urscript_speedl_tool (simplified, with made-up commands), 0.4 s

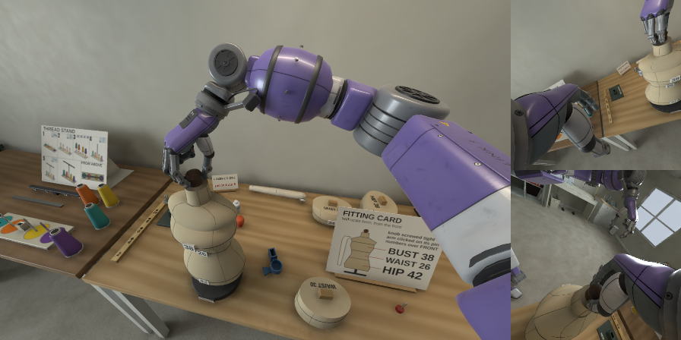R -129 236 311, -1 100 0, -86 -1 -51, 24, tips 15 28 124, 24 67 125, 6 67 125, -10 40 59. L -421 204 138, 0 100 0, 4 0 -100, 66, tips 15 -6 125, 24 -87 125, 6 -88 125, -10 -40 66. Base. Camera 646, 0 57 82, 100 0 0

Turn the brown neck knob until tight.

right: speedl(in_tool([-0.002, 0.001, 0.003, 0.01, -0.04, 1.80]), a=5)
right: rq_move(232)
right: set_thumb([0.002, 0.009, -0.004])
right: set_index([-0.003, -0.005, 0.000])
right: set_middle([0.000, -0.007, -0.003])
right: set_ring([0.000, 0.002, -0.003])
left: speedl(in_tool([0.000, 0.000, 0.000, 0.00, 0.00, 0.00]), a=5)
left: rq_move(78)
left: set_thumb([0.000, 0.000, 0.000])
left: set_index([0.000, 0.000, 0.000])
left: set_middle([0.000, 0.000, 0.000])
left: set_ring([0.000, 0.000, 0.000])
set_base([0.000, 0.000, 0.000])
